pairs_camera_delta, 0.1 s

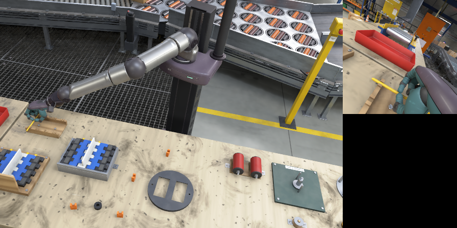R -674 34 1514, -38 77 51, -92 -36 -15, 0, tips 18 36 106, 19 52 108, 6 44 69, -10 41 61, -21 40 55. Base. Camera 1163, 11 -72 -68

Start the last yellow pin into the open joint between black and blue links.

position x=+0 y=-1 z=+0 thumb thumb_x=+1 thumb_y=+3 thumb_z=-2 index index_x=+0 index_y=-3 index_z=-3 middle middle_x=+0 middle_y=+0 middle_z=-2 ring ring_x=+0 ring_y=+0 ring_z=-2 little little_x=+0 little_y=+1 little_z=-1 | base forward=+0 left=+0 turn_left=+0.0
